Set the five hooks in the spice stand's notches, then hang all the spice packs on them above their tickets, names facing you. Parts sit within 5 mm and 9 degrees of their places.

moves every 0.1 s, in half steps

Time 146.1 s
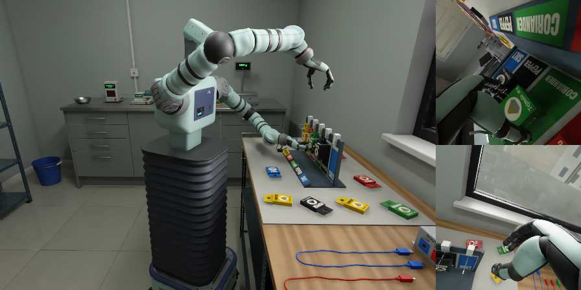C519 R595528493517594530590498456035t512516604i518563605m503563605e501496454 L615607549600498497503498600066t513500605i517422605m503421606e551586641

L474498501
L458496503499500502500
L442496506498500503500
L439498521495500506500
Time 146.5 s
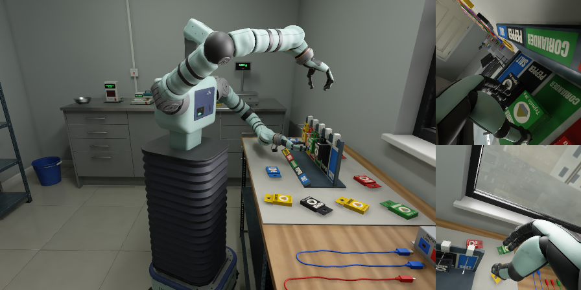C519 R595528493517594530590498456035t512516604i518563605m503563605e501496454 L607607550600500497503499600066t513500605i517422606m503421606e547587644

L444500537492500514500t500502500i500497500m500497500e471488541
L457504556487500523500e471470554
L471506568484500528500t500502500e468458561
L481510574481500531500
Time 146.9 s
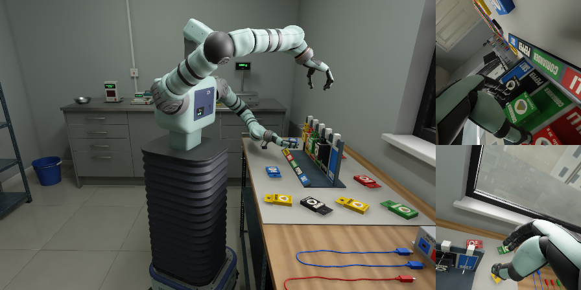C519 R595528494517594530590498456035t512516604i518563605m503563605e501496454 L597608561599516496503509600071t513502605i517419606m503419606e540582655

L490514576483498532500
L496516575484496533500
L497518573486496535500
L495518572487494533500
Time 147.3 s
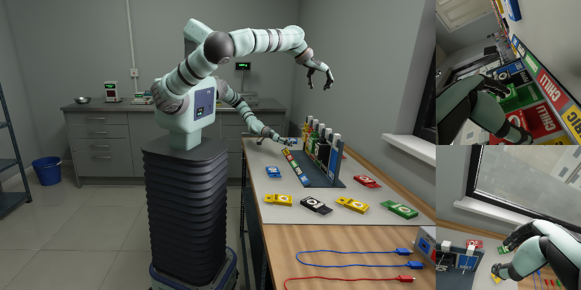C519 R595528494517594530590498456035t512516604i518563605m503563605e501496454 L596613578591540494497521598071t513503605i517419606m503419606e533569667

L498516572487492533500e477446530
L499514570487490533500e481446525
L498512569487488533500
L499508567487486533500
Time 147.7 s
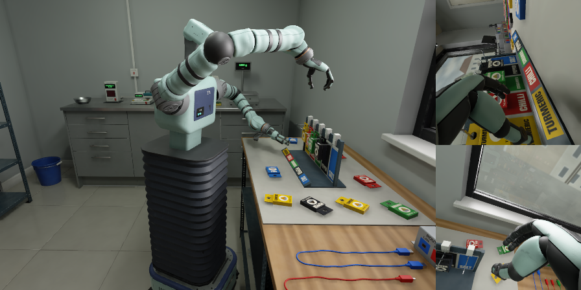C519 R595528494517594530590498456035t512516604i518563605m503563605e501496454 L595618594579562495484529594071t513503605i517419606m503419606e527558673

L503504565488486531500
L509502564488486531500
L515500562488484531500
L526498555490482530500
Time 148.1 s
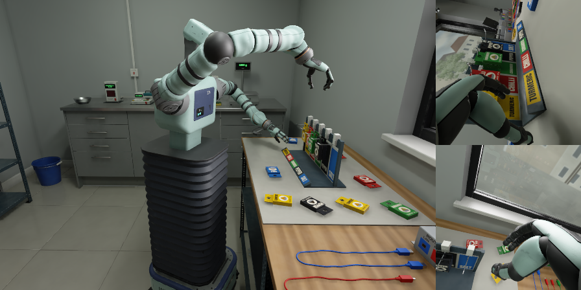C519 R595528494517594530590498456035t512516604i518563605m503563605e501496454 L597620608561579495467531589071t513503605i517419606m503419606e523550676

L535496550490482530500
L542496544490480530500
L545496540488480529500
L548494536488478529500
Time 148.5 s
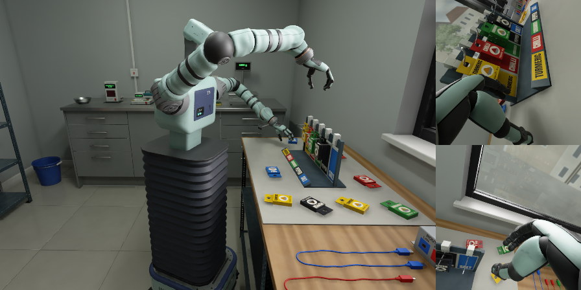C519 R595528494517594530590498456035t512516604i518563605m503563605e501496454 L606620618542591495447529580071t513503605i517419606m503419606e527545674

L547494534489478527500
L547494534489476527500
L544494534491476526500
L540492536489476524500
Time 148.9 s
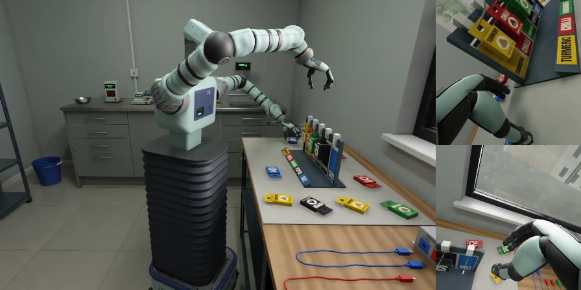C519 R595528494517594530590498456035t512516604i518563605m503563605e501496454 L615620625525596493431523568071t513503605i517419606m503419606e537539669

L535492540489474524500
L530492543489474524500
L522490547487474523500e513506493
L514490548489474521500
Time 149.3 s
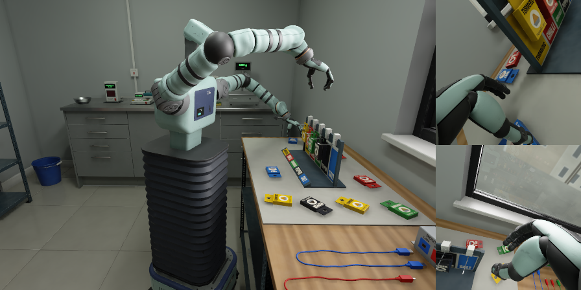C519 R595528493517594530590498456035t512516604i518563605m503563605e501496454 L623619635507599486414513549071t513503605i517419606m503419606e542538666

L506490548489474521500
L503494542488476519500
L500502536492480514500
L499508522496488509500
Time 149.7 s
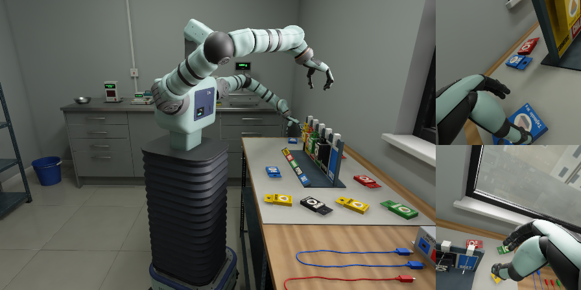C519 R595528494517594530590498456035t512516604i518563605m503563605e501496454 L624619644496597477406504533071t513503605i517419606m503419606e543539666

L497508510499494504500
L496504505499496502500
L497500500500498500500
hold
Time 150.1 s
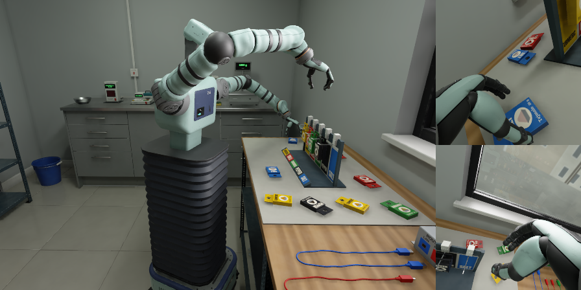C519 R595528494517594530590498456035t512516604i518563605m503563605e501496454 L624621646494597476404502529071t513503605i517419606m503419606e543540666

hold
L496502499
L496510499
L496520499
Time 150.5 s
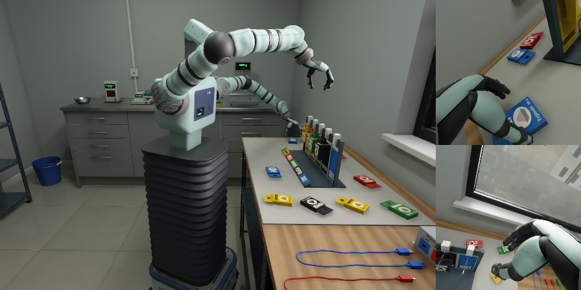C519 R595528493517594530590498456035t512516604i518563605m503563605e501496454 L624622646494597476404502529071t513503605i517419606m503419606e543541666

L496528499t500497500i500502500m500502500
L497528500t500495500i500504500m500504500
L497524500
L496514499t500496500i500504500m500504500
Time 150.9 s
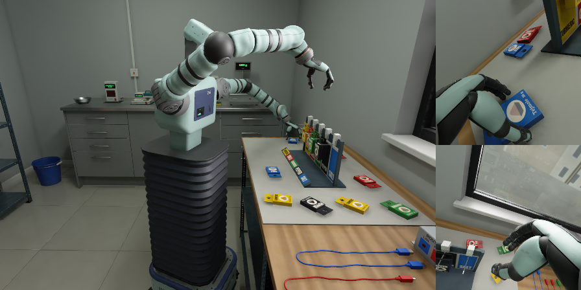C519 R595528494517594530590498456035t512516604i518563605m503563605e501496454 L624628646494597476404502529065t513499605i517422606m503421606e544547665

L496506499t500496500i500504500m500505500
Lt500495500
Li500504500m500505500
L498496499t500496500i500504500m500505500
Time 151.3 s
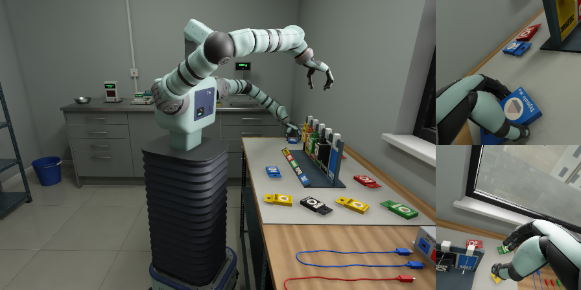C519 R595528494517594530590498456035t512516604i518563605m503563605e501496454 L624631646494597476404502529055t513494605i517426606m503426606e544547665

Lt500499500m500505500
Li500499500m500500499
Lt500494500i500502500m500501499
Lt500488500i500505500m500502500
Lt500487500i500507500m500504500
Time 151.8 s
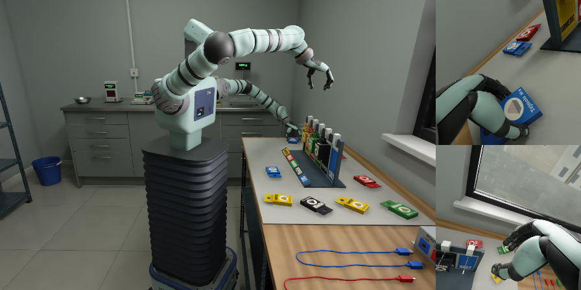C519 R595528494517594530590498456035t512516604i518563605m503563605e501496454 L624631646494597476404502529052t513493605i517428606m503428605e544548665

L496494499t500488499
L497486498i500508500m500506499
L497476498500502497500
L496464489501504496500
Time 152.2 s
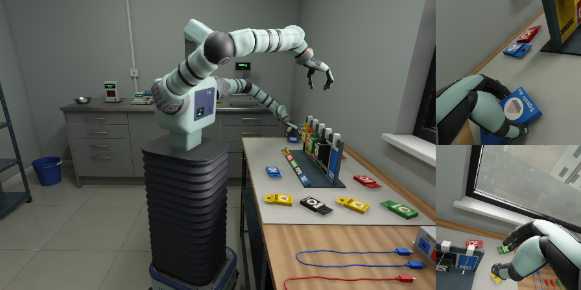C519 R595528494517594530590498456035t512516604i518563605m503563605e501496454 L624628645495597476405502530051t513492605i517428606m503428605e544546665

L492458474503508492500
L483460457504514485500
L471466443506520479500
L455474433507522475500
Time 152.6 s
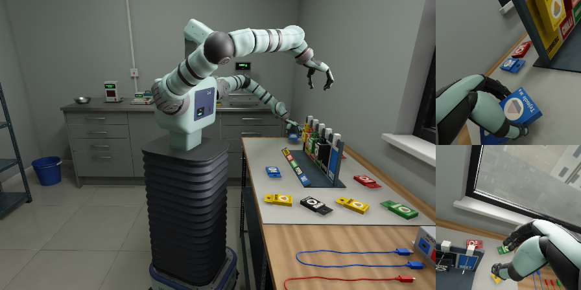C519 R595528494517594530590498456035t512516604i518563605m503563605e501496454 L621621637503598480409511540051t513492605i517429606m503428605e541538667

L439480431508524473500
L427486431508524473500
L419488431508522473500
L418490430508522473500
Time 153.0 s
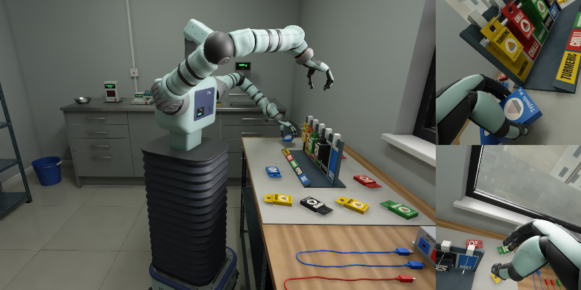C519 R595528494517594530590498456035t512516604i518563605m503563605e501496454 L607618622520597485421525556051t513492605i517429606m503428605e532536672

L422490425509522472500e463522519
L430490416507520470500e483526509
L441490409507520470500e502532501
Re502502501 L456492403510518470500e520544493
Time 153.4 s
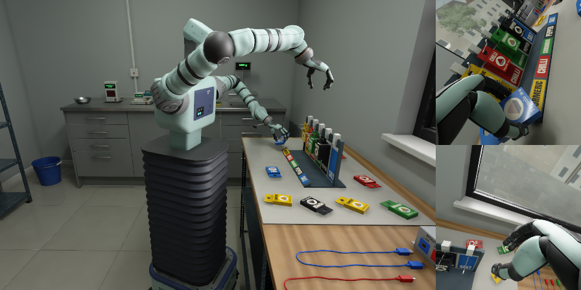C519 R595528494517594530590498456035t512516604i518563605m503563605e501496454 L593617604539591487437536569051t513492605i518429606m503428605e527541674

L468492397513518470500e529566485
L479492396513518470500e535580477
L485490395513516470500
L487490392515516471500
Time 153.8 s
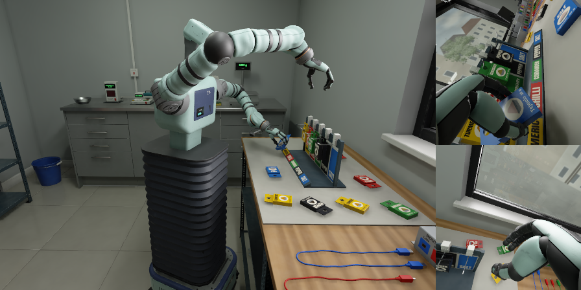C519 R595528494517594530590498456035t512516604i518563605m503563605e501496454 L589615581558581491455541580051t513492605i518429606m503428605e535558669

L490490391516516472500
L493490391517514471500
L493490391517514471500e548582418
L493490394519514472500e548568411
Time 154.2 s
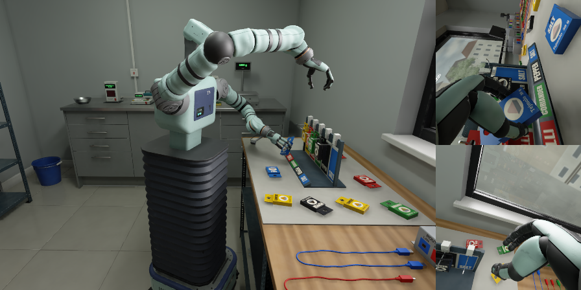C519 R595528494517594530590498456035t512516604i518563605m503563605e501496454 L588613557574567494473538589051t513492605i518429606m503428605e544579654

L493492394521512473500e544560403
L495492395522512471500e539550399
L495488398522512471500e535536398
L498484400522512474500e537522400
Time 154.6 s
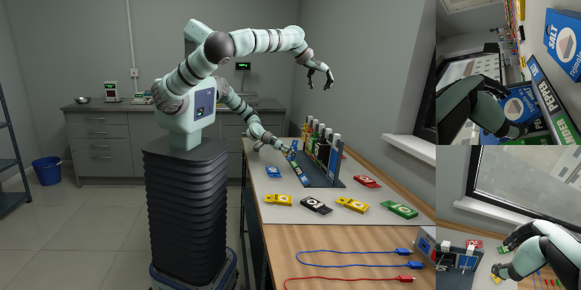C519 R595528493517594530590498456035t512516604i518563605m503563605e501496454 L588612534586551496489526596051t513492605i518429606m503428605e553590632

L503480404522512474500e537506402
L515476411523510473500e538492408
L525470421522510474500
L531470436521510479500
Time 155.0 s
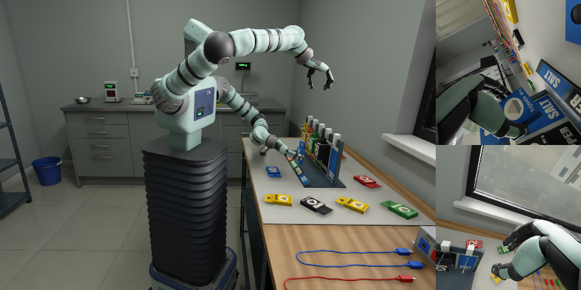C519 R595528493517594530590498456035t512516604i518563605m503563605e501496454 L592606514594533497500510600051t513492605i518429606m503428605e561590612

L535474451516508482500
L530482470510504490500
L523490487504502495500
L511494496501502498500
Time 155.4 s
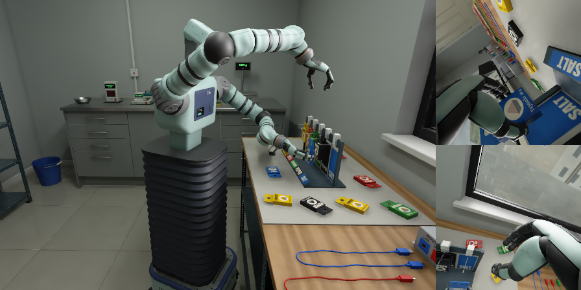C519 R595528493517594530590498456035t512516604i518563605m503563605e501496454 L599603507597524496504501600051t513492605i518429606m503428605e565585604

L503496500
Lt501488499
hold
hold
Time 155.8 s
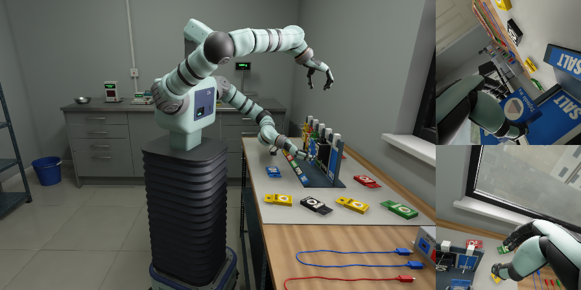C519 R595528493517594530590498456035t512516604i518563605m503563605e501496454 L599603506597524496504500600051t513492605i518429606m503428605e566584604

L500498503
L505498504499500502500
L513498503
L519498502499498502500
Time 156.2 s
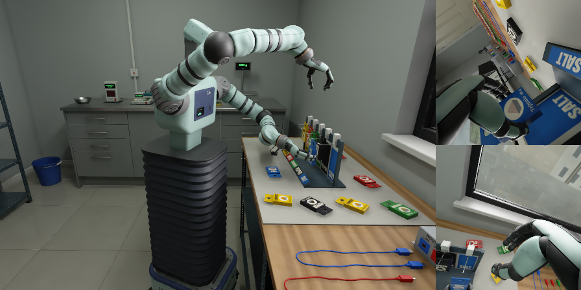C519 R595528493517594530590498456035t512516604i518563605m503563605e501496454 L601603507597525495505501600051t513492605i518429606m503428605e566584605

L522500501
L526500499e511484499
L530502500
L533502500
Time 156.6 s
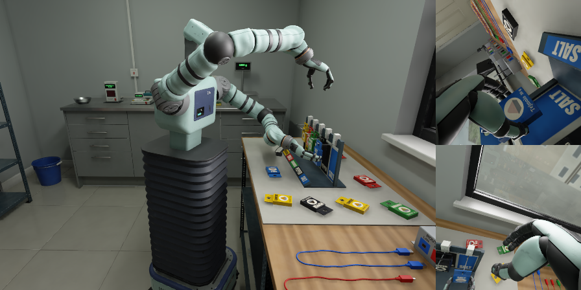C519 R595528493517594530590498456035t512516604i518563605m503563605e501496454 L607604507597526496504501600051t513492605i518429606m503428605e568581604

L536500500
L536498500
L533498500
L527498501
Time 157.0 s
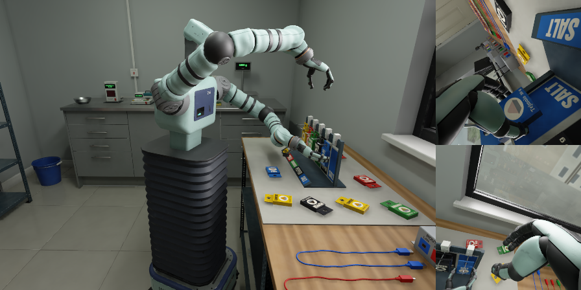C519 R595528493517594530590498456035t512516604i518563605m503563605e501496454 L616605507597526496503501600051t513492605i518429606m503428605e569579604

L520498500
L510498500t500491500i500505500m501503500
L503502500t500497500i500502500m500501500
L500504500t500501500i500499500m500499500
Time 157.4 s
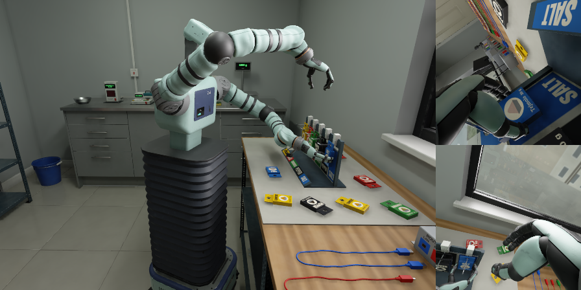C519 R595528493517594530590498456035t512516604i518563605m503563605e501496454 L619605507597526496504501600051t513492605i518429606m503428605e570578603

L497502500t500501500
Lt500502500i500498500m500498500
Lt500502500i500497500m500497500
Lt500506500i500494500m500495500
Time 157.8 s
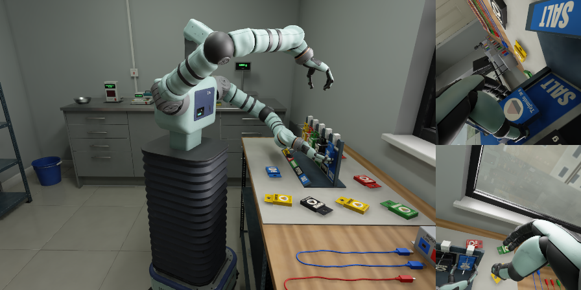C519 R595528493517594530590498456035t512516604i518563605m503563605e501496454 L619606507597526496504501600056t513495605i518426606m503426605e569579603

Lt500505500
Li500498500
L496496502
L489496501
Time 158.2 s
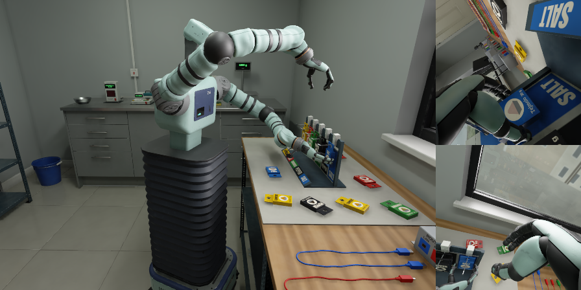C519 R595528493517594530590498456035t512516604i518563605m503563605e501496454 L619606507597526496504501600065t513500605i518422606m503422605e569579603

L476498502
L456498502
L439494501e491512506
L432484506
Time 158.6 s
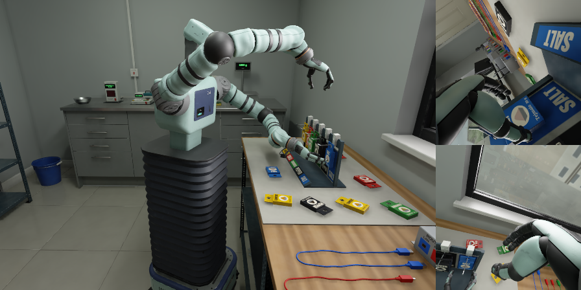C519 R595528493517594530590498456035t512516604i518563605m503563605e501496454 L610606507597526496504501600065t513500605i518422606m503422605e568581604

L437470510500500500500
L454446518
L472422524
L484406528e521462521
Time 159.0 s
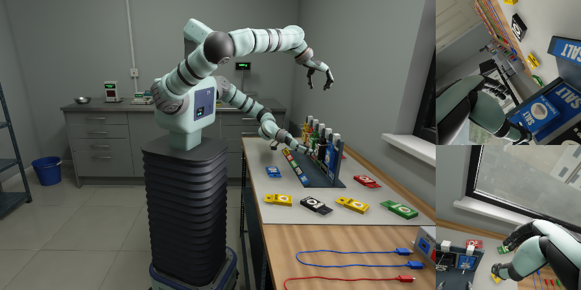C519 R595528493517594530590498456035t512516604i518563605m503563605e501496454 L600595510596526496504501600065t513500605i518422606m503422605e568581608

L490398530e524452521
L494396531e523450520
L494392531
L493392532
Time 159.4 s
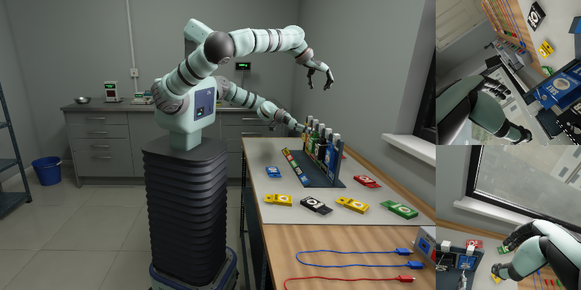C519 R595528493517594530590498456035t512516604i518563605m503563605e501496454 L598573517596526496504501600065t513500605i518422606m503422605e573570613

L491392531
L493394530e517436513
L494396531
L494394531
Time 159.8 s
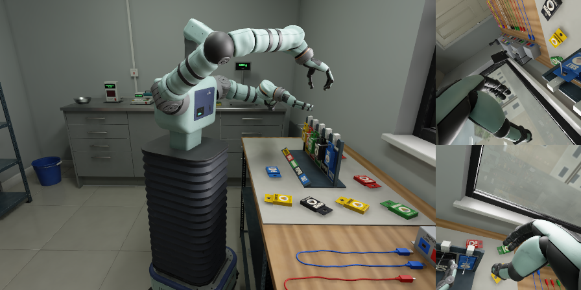C519 R595528493517594530590498456035t512516604i518563605m503563605e501496454 L597550524596526496504501600065t513500605i518422606m503422605e576557616

L491394531
L491400528
L493408525
L494428521
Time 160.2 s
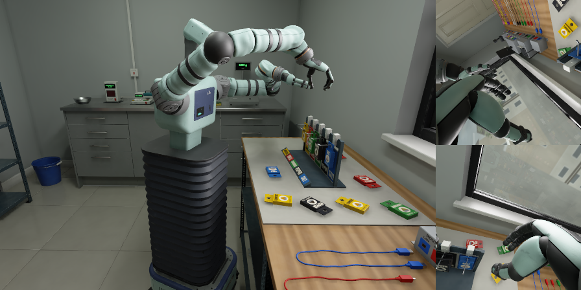C519 R595528493517594530590498456035t512516604i518563605m503563605e501496454 L596529530596526496504501600065t513500605i518422606m503422605e577542619

L495450514
L495474506
hold
hold
hold
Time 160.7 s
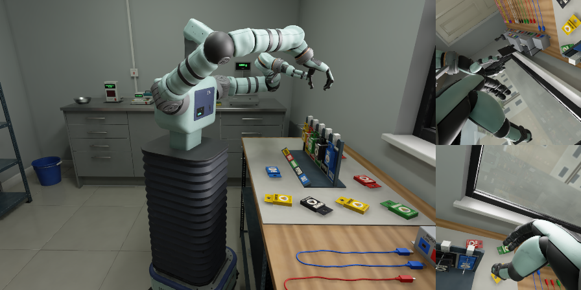C519 R595528493517594530590498456035t512516604i518563605m503563605e501496454 L596523532597526496504501600065t513500605i518422606m503422605e577538620

R497500500 L498500499
R498510499e507518498 L498510499e502508504
R498526499e509532494 L498524499e505518504
R498538499e509542492 L500536497e507530500
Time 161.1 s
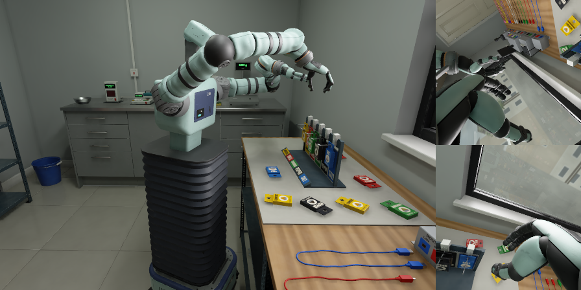C519 R595532493517594530590498456035t512516604i518563605m503563605e501499453 L596526532597526496504501600065t513500605i518422606m503422605e577540620

R500546497502500501500e510546490 L501546498502500501500e509538502
R500548497e510548490 L500548500e509542502
R498542499e510546490 L498542499e510540500
R494534501e509542492 L496534499e510536497
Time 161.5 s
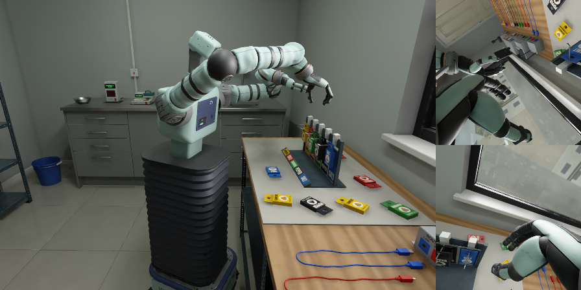C519 R596543493516594530590499456035t512516604i518563605m503563605e503509451 L597537532596527496504500600065t513500605i518422606m503422605e579548621

R494534501e509542492 L494534501e510536497
R497538500e512544491 L497536500e512538497
R498538499e512546491 L498538499e512540497
R498538499e513546490 L498538499e514538495
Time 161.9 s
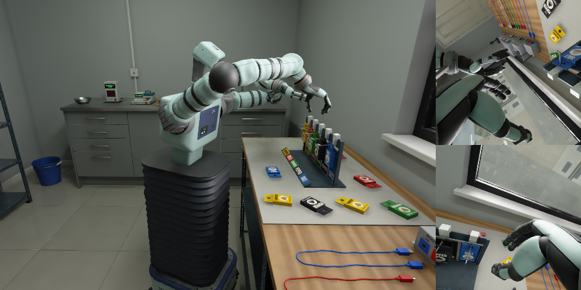C519 R596552493517594530590498456035t512516604i518563605m503563605e505518449 L597546532596526496504500600065t513500605i518422606m503422605e582556620

R497536500e513546490 L497536500e512538497
R496534502e512544491 L496534499500500500500e512536497
R494534501e512544491 L496534499e512534497
R496534499e513546490 L496534502e514536495
